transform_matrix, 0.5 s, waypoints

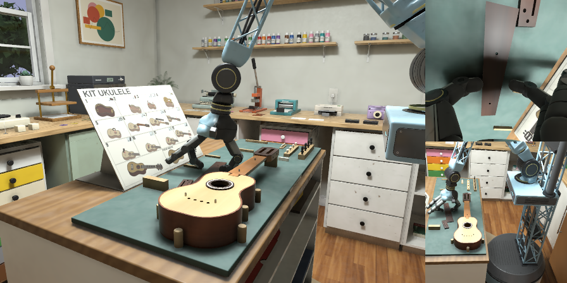R 608 146 24, 15 4 -99, 95 27 15, 47, tips 0 -36 157, 30 125 157, 0 34 160, -30 124 157. Base. Camera 197 908 307, 46 -86 -22, -88 -47 1
matrix: -0.272 0.951 0.146 0.608 0.962 0.270 0.035 0.146 -0.006 0.150 -0.989 0.024; gripper: 0.047; thumb: 0.000 -0.036 0.157; index: 0.030 0.125 0.157; middle: 0.000 0.034 0.160; ring: -0.030 0.124 0.157
base: 0.000 0.000 0.000

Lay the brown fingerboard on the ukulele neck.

matrix: -0.195 0.980 0.045 0.600 0.981 0.195 0.006 0.159 -0.003 0.045 -0.999 0.019; thumb: 0.000 -0.036 0.158; ring: -0.030 0.125 0.157
